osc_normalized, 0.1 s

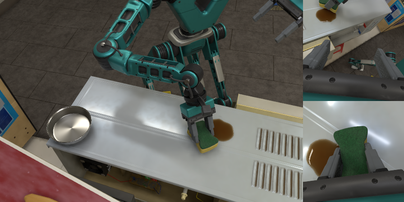R 550 -294 803, 47 -1 -88, -1 -100 0, 47. L 409 18 1019, -6 -77 -64, -98 -10 20, 94. Camera 919 -627 1565, -58 25 -77, 44 90 -4

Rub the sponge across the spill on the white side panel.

[0.006, 0.117, -0.003, 0.000, 0.000, 0.000, 0.04, 0.000, 0.000, 0.000, 0.000, 0.000, 0.000, -1.00]
